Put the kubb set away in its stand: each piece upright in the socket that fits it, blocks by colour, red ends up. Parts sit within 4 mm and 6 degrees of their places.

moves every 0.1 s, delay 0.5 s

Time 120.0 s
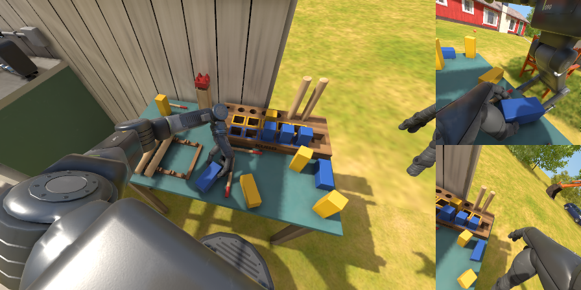C553 R591568295500600500551500586096t515488623i523606624m506606625r490540567l479539560e626559224 L492639323454566441422501562039t515482624i524427625m506427625r490460562l479460556e434593328 E531550

L515483516506509484500e512483510
L514483516505509484500r500499499l500499498e511483509
L514484516505510484500
L514484515506510484500
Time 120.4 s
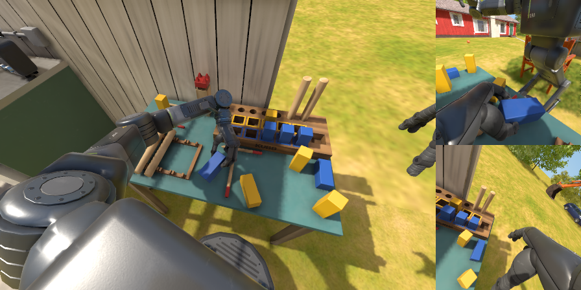C553 R591569295500600500551500586096t515488623i523606624m506606625r490540567l479539560e626559224 L498631330463579451431512572039t515482624i524427625m506427625r490460559l479459553e438590331 E531550

L514484516506509484500t501478495r499499499e511489506
L514484516506509484500e510484507
L514484516506510484500e511485506
L514483516506510483500
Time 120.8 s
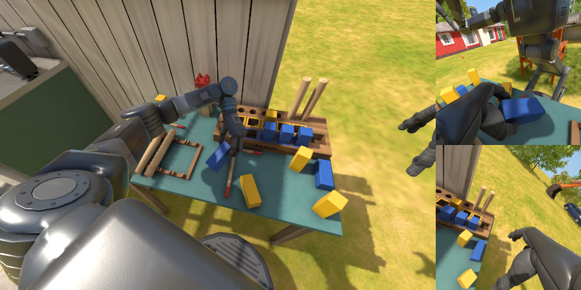C553 R591569295500600500551500586096t515488623i523606624m506606625r490540567l479539560e626559224 L504625337476589461446521581039t515482624i524427625m507427625r490459557l478458551e443584334 E531550

L513484515505510484500
L514484516505509484500
L514485516506509484500
L514484516506509484500
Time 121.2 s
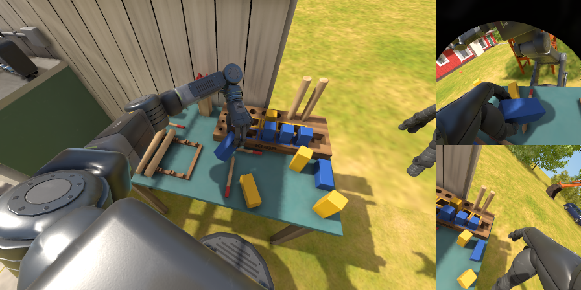C553 R591569295500600500551500586096t515488623i523606624m506606625r490540567l479539560e626559224 L511619344493596472463524590039t514482624i524427625m507427625r490458556l478458551e448579337 E531550

L513485516506510484500
L513485516506510483500
L513486516506510484500
L513487516506509484500
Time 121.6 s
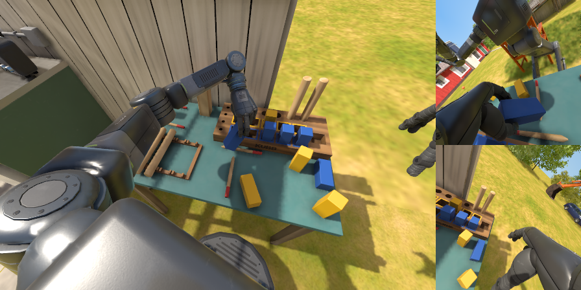C553 R591569295500600500551500586096t515488623i523606624m506606625r490540567l479539560e626559224 L518613351513597478481524595039t514482624i524427625m507427625r490458556l478458551e453576338 E531550

L512490515506509484500
L509495513506510484500
L507501509506510484500t503478495r500499500
L504510506506509484500
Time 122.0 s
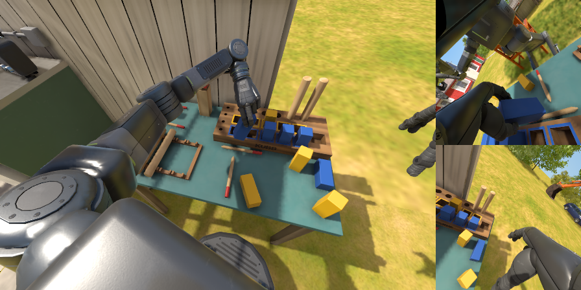C553 R591569295500600500551500586096t515488623i523606624m506606625r490540567l479539560e626559224 L524607359532593483500518598039t514482624i524427625m507427625r490458556l478458551e459572338 E531550

L501518503505507486500
L498524501503506490500
L498520500502503494500
L499510499
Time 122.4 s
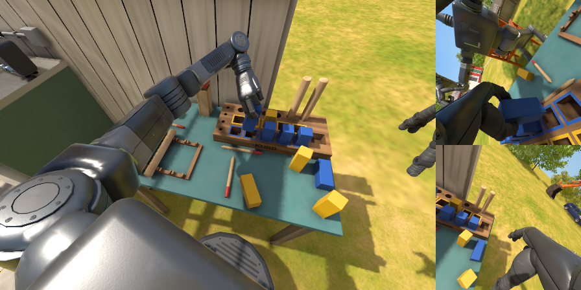C553 R591569295500600500551500586096t515488623i523606624m506606625r490540567l479539560e626559224 L529605364551585484517509598039t515482624i524427625m507427625r490458556l478458551e464570338 E531550

hold
hold
hold
L499501498500502501500
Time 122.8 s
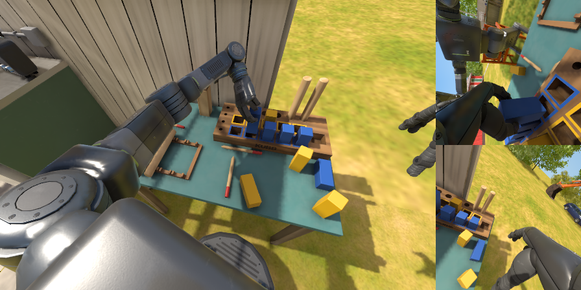C553 R591569295500600500551500586096t515488623i523606624m506606625r490540567l479539560e626559224 L530614365562577483526501597039t516482624i524427625m507427625r490457556l478458551e463574337 E531550

L500504498500503502500
L500505498
L500505499500501501500
L499506499
L499506499
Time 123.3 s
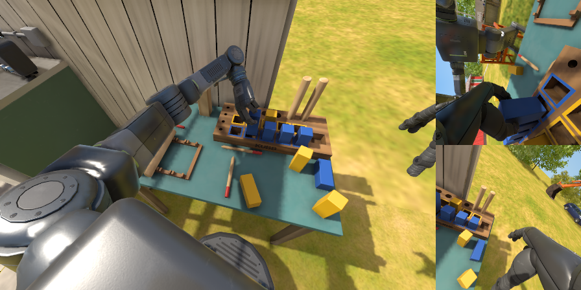C553 R591568295500600500551500586096t515488623i523606624m506606625r490540567l479539560e626559224 L530614365562577484526500597039t516482624i524427625m507427625r490457556l478458551e464575337 E531550

L499508499
L499510499
L499513498
L499514499t501478495
